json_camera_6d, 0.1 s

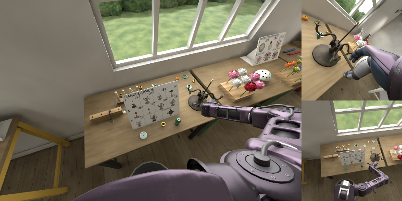R 383 45 734, 21 42 88, 63 -75 21, 36, tips 13 15 105, 20 64 105, 5 64 105, -9 34 55, -18 33 50. Base. Camera 839, 0 -57 -82
{"arm": {"position": [0.383, 0.045, 0.734], "rotation": [-0.747, -0.512, 0.424, 0.631, -0.747, 0.210], "gripper": 0.036, "thumb": [0.013, 0.015, 0.105], "index": [0.020, 0.064, 0.105], "middle": [0.005, 0.064, 0.105], "ring": [-0.009, 0.034, 0.055], "little": [-0.018, 0.033, 0.050]}, "base": [0.000, 0.000, 0.000]}

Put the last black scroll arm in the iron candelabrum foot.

{"arm": {"position": [0.380, 0.076, 0.718], "rotation": [-0.767, -0.502, 0.399, 0.612, -0.760, 0.218], "gripper": 0.036, "thumb": [0.013, 0.015, 0.105], "index": [0.020, 0.064, 0.106], "middle": [0.005, 0.064, 0.105], "ring": [-0.009, 0.034, 0.055], "little": [-0.017, 0.033, 0.049]}, "base": [0.000, 0.000, 0.000]}
